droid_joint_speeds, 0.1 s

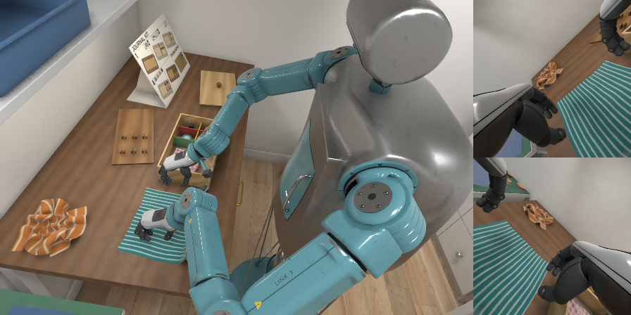R joints 57 27 -86 103 18 -77 81, 458 -69 97, 0 0 -100, 100 3 0, 32, tips 15 23 124, 21 70 126, 4 70 125. L joints 49 35 -77 109 15 -77 77, 454 126 97, 0 0 -100, -100 -3 0, 32, tips 15 -24 124, 21 -70 125, 4 -70 125. Torso joints 401. Base. Camera 286 539 853, -1 -72 -70, -98 -13 14

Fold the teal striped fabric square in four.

[-0.09, 0.01, -0.04, -0.08, -0.10, 0.11, 0.03, 0.66, 0.000, 0.000, 0.000, 0.000, 0.000, 0.000, 0.000, 0.000, 0.000, -0.06, -0.03, -0.01, -0.18, -0.06, 0.17, -0.02, 0.67, 0.000, 0.000, 0.000, 0.000, 0.000, 0.000, 0.000, 0.000, 0.000, 0.000, 0.000, 0.000, 0.00]
